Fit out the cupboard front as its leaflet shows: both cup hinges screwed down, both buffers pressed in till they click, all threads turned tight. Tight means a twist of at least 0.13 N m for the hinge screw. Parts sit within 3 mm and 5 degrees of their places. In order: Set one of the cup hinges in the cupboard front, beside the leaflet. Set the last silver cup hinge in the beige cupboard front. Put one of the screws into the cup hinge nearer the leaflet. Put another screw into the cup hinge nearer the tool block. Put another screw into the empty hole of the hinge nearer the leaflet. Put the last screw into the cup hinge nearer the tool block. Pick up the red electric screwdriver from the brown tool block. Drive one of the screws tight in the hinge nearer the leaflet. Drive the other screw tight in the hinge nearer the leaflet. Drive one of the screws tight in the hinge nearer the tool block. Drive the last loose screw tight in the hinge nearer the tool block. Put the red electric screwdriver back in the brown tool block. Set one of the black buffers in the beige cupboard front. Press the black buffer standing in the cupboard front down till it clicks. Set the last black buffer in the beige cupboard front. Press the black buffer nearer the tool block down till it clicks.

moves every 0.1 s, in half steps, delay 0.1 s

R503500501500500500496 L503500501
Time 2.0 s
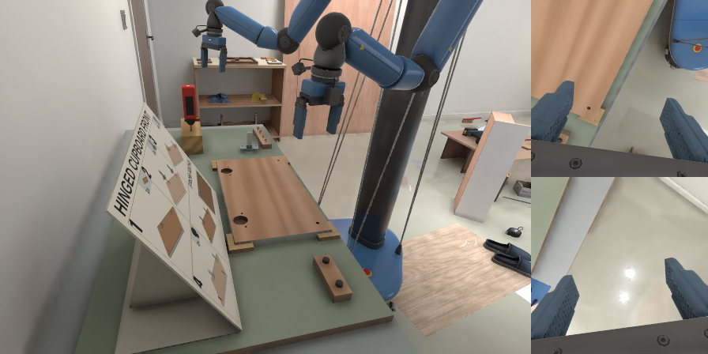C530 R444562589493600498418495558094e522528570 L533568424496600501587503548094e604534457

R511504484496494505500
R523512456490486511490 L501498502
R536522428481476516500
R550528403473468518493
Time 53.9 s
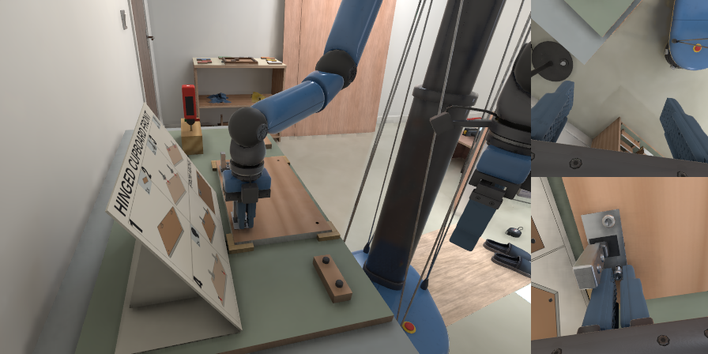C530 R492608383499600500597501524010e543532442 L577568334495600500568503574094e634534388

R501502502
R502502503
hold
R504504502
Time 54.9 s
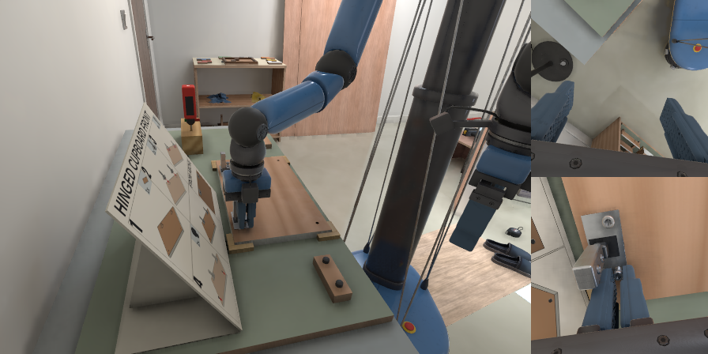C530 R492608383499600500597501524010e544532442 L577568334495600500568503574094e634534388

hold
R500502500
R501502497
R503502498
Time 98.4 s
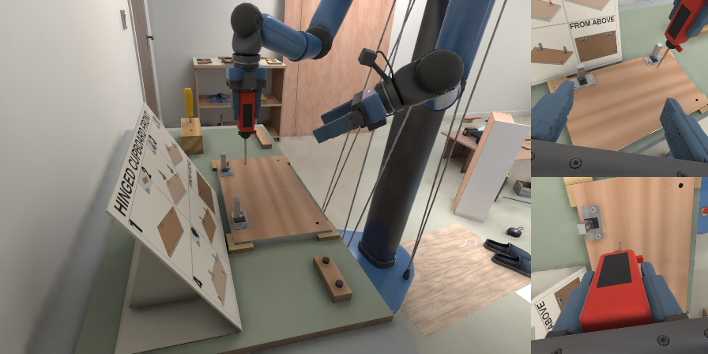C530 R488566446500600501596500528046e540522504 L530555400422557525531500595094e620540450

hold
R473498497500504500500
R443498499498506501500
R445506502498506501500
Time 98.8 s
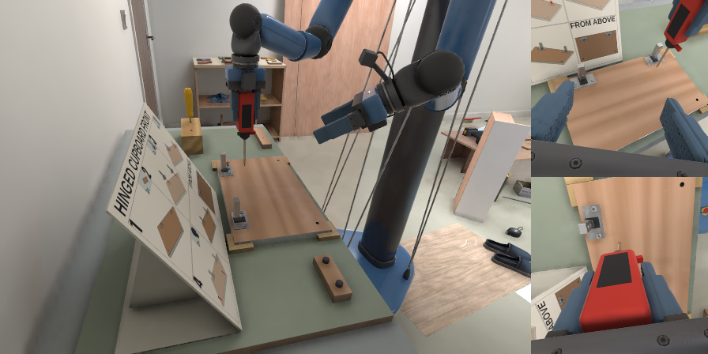C530 R484566444500600501596500527046e536519502 L530555399422557525531500595094e620540450

R463516501500504500500
R482512501
hold
hold
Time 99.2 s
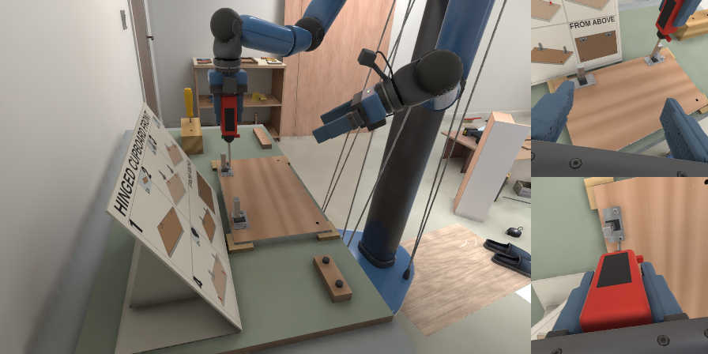C530 R476569445500600501597499524046e533516501 L530555400422557525531500595094e620540450

hold
hold
hold
hold
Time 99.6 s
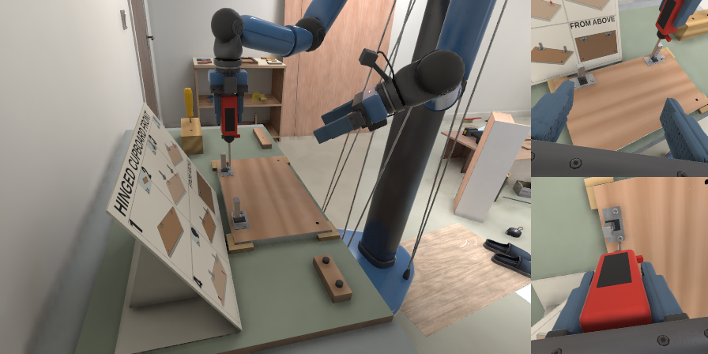C530 R476569444500600501597500525046e533516501 L530555400422557525531500595094e620540450

R504496502
hold
hold
hold
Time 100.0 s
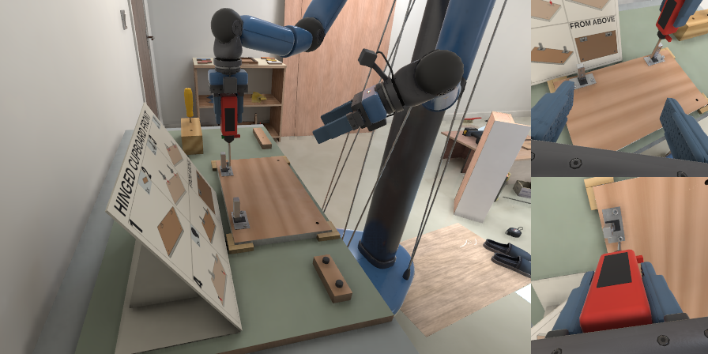C530 R476569445500600501597500525046e533517501 L530555400422557525531500595094e620540450

hold
R502498503
R501502506
R503508505
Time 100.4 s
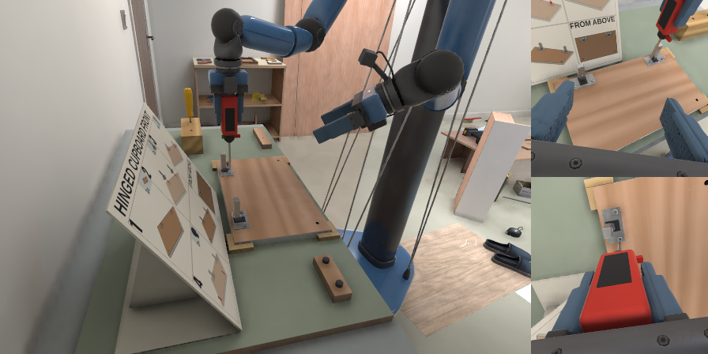C530 R476570445500600501597500525046e533517502 L530555400422557525531500595094e620540450

R505510504
R504512502
R501512502
R501516502
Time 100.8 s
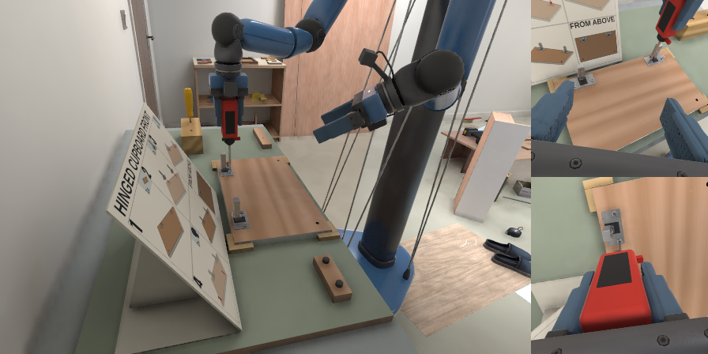C530 R477571445500600501597500525046e533517502 L531555400422557525531500595094e620540450

R503520501
R501522502
R501522502
hold
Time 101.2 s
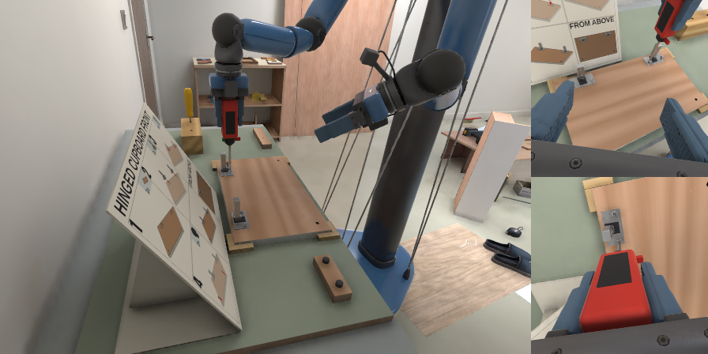C530 R477572445500600501597500525046e533516501 L531555400422557525531500595094e620540450

R502522503
R502522503
R504522502
R501522502
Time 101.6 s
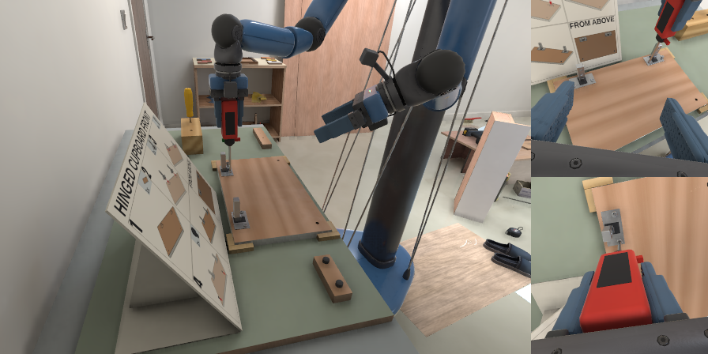C530 R477572445500600501597500525046e533517502 L531555400422557525531500595094e620540450

R501522502
R502522503
R504522502
R501522502
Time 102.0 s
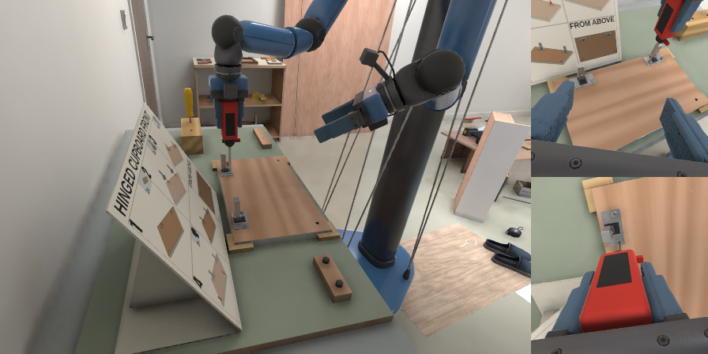C530 R477573445500600501597500525046e533517502 L531555400422557525531500595094e620540450

R501522502
R502522503
hold
R501522502
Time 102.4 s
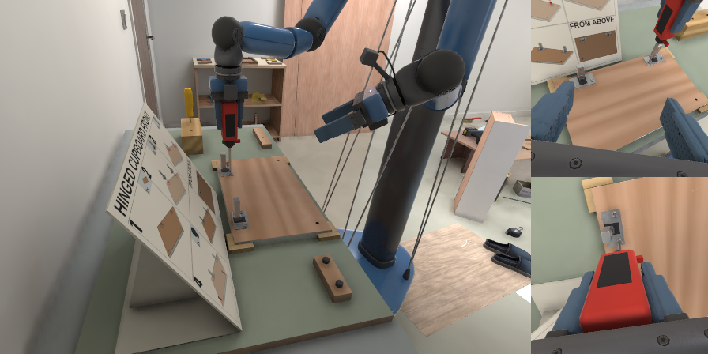C530 R477574445500600501597500525046e533517502 L531555400422557525531500595094e620540450

hold
hold
R504520502
hold
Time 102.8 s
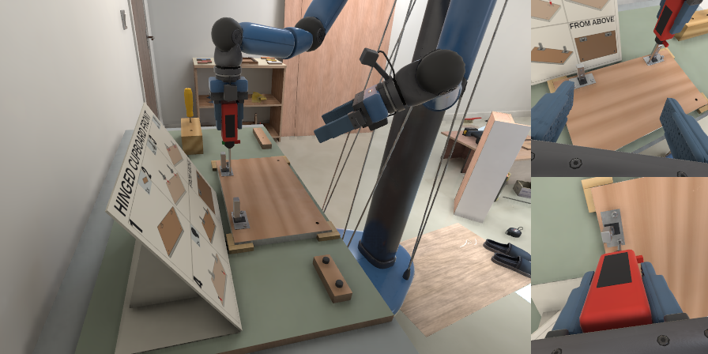C530 R477574445500600501597500525047e533517502 L531555400422557525531500595094e620540450

hold
R502518503
hold
hold
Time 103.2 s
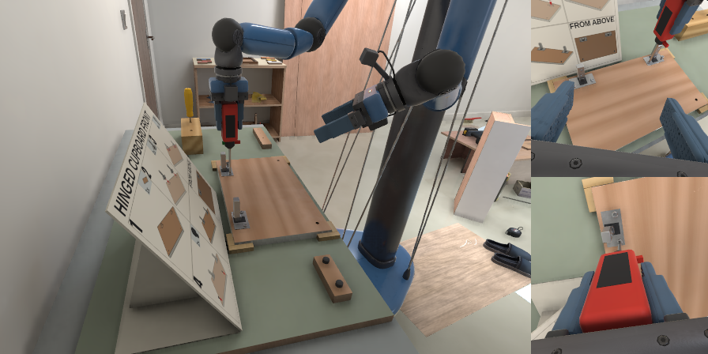C530 R477574445500600501597500526046e533517502 L531555400422557525531500595094e620540450

hold
R501520502
hold
hold
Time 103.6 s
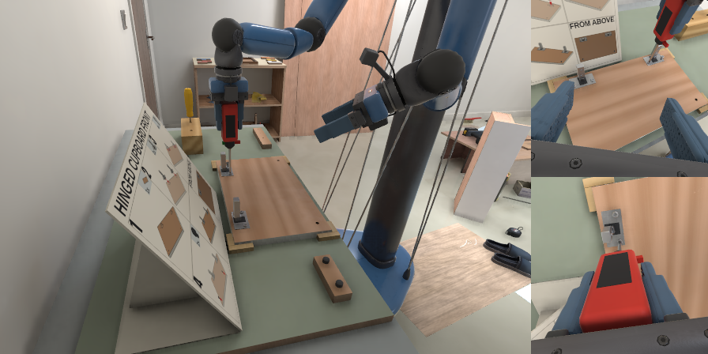C530 R477574445500600501596500527046e533517501 L531555400422557525531500595094e620540450

hold
R502514503500502500500
R502508503500498500500
R502498503500498500500
R502488503500498500500
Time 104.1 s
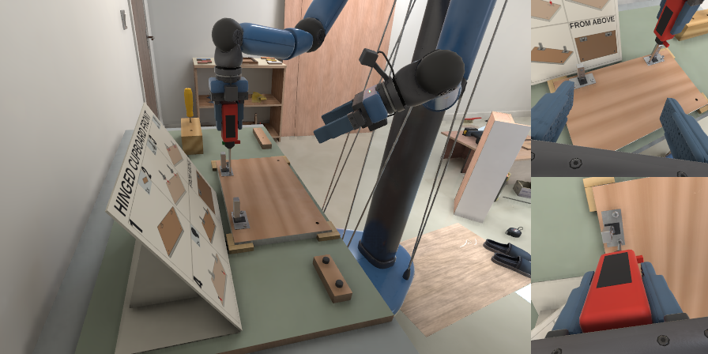C530 R477574445500600501596500528046e533517502 L530555400422557525531500595094e620541450

R501472506502498499500
R502458515502500499500
R500468539502504499500
R496486560502506499500
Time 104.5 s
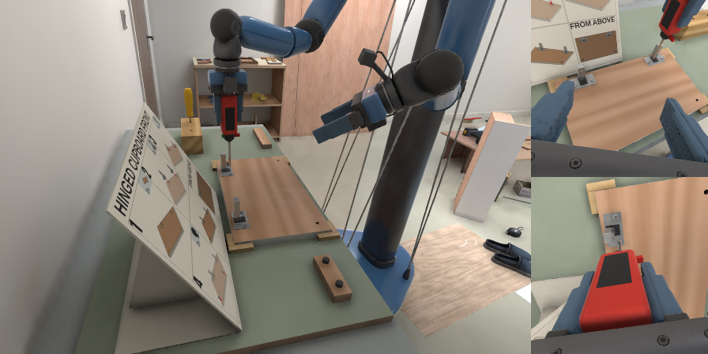C530 R476568449501600502596499527046e533519504 L530555400422557525531500595094e620540450

R489496553498506501500
R489502532498504504500
R494502513
hold
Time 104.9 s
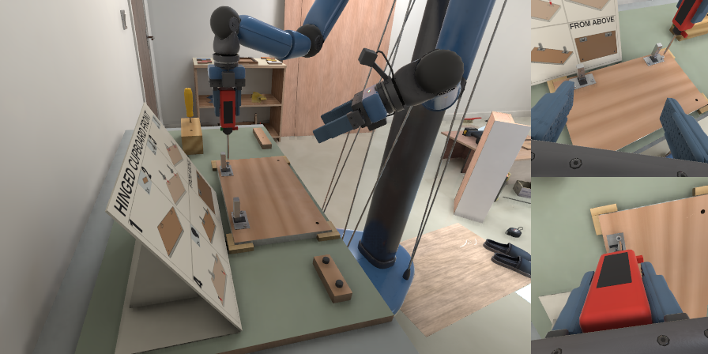C530 R474569457500600501597500524046e534522509 L530555400422557525531500595094e620540450

hold
hold
R504496502
hold
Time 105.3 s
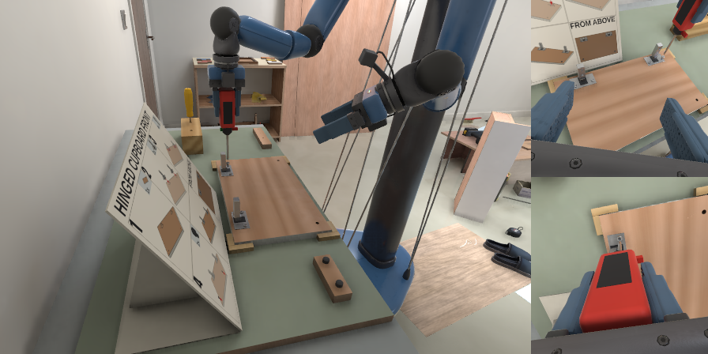C530 R474568457499600501597500524046e534522509 L530555400422557525531500595094e620540450

R502500503
R500504504
R501508506
R502510503
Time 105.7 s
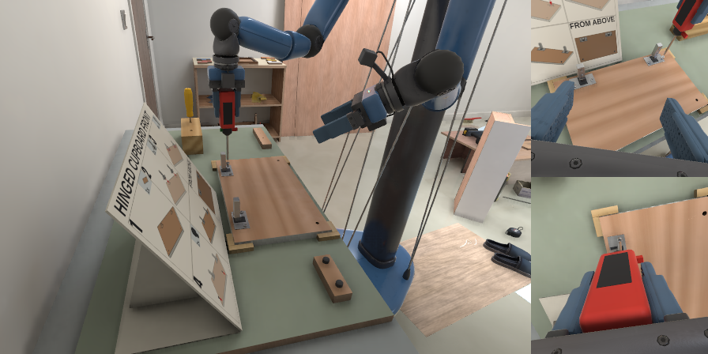C530 R474570458500600501597500524046e535522509 L530555400422557525531500595094e620540450

R502512503
R502512503
R502512503
R503518501
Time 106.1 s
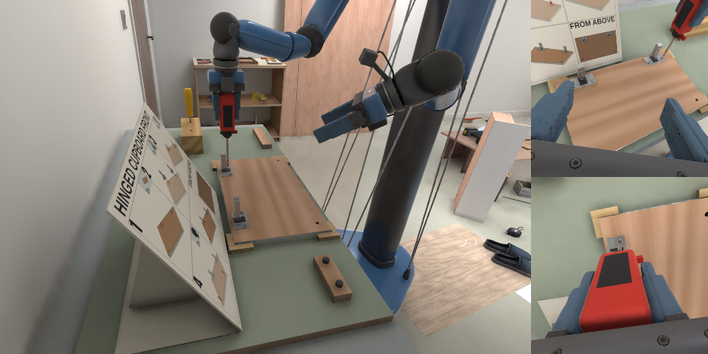C530 R474571458500600501597500524046e534522510 L531555400422557525531500595094e620540450

R503520501
R501522502
hold
R502522503
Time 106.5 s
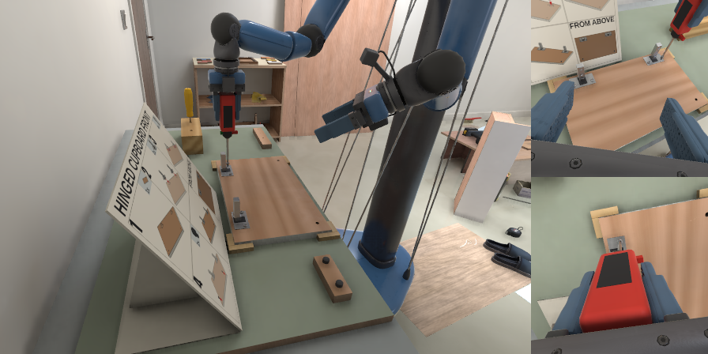C530 R474572458499600502597500524046e534522509 L531555400422557525531500595094e620540450

R502522503
R502522503
R502522503
R502522503
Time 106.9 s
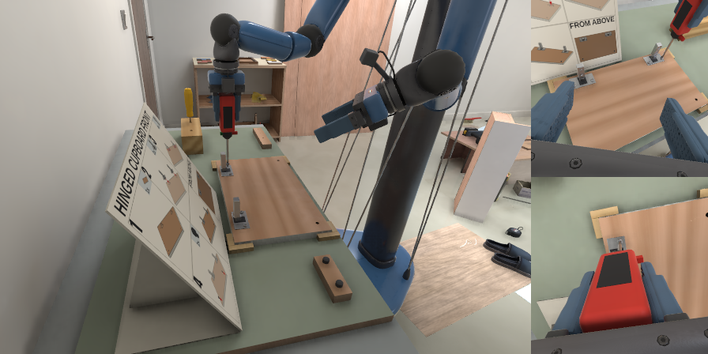C530 R474572458499600501597500524046e534522509 L531555400422557525531500595094e620540450

R502522503
R502522503
R502522503
R502522503
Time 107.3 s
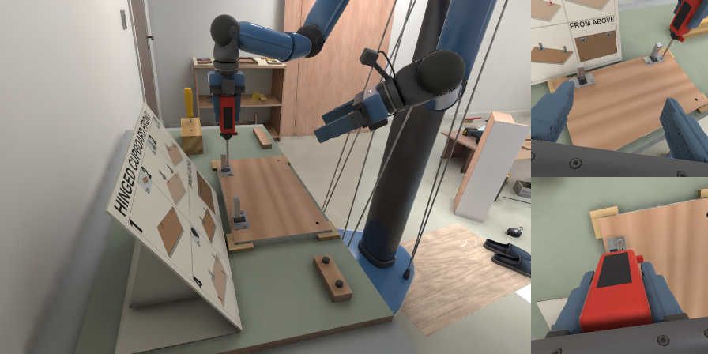C530 R474573458499600501597500524046e534522509 L531555400422557525531500595094e620540450

R502522503
R502522503
R501522502
hold
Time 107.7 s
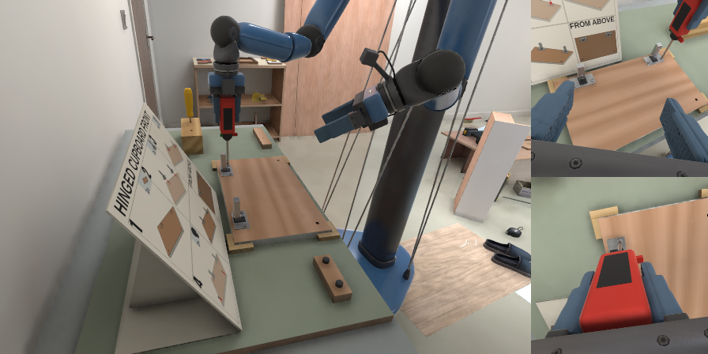C530 R474574458500600501597500524046e534522509 L531555400422557525531500595094e620540450

R502522503
hold
hold
hold
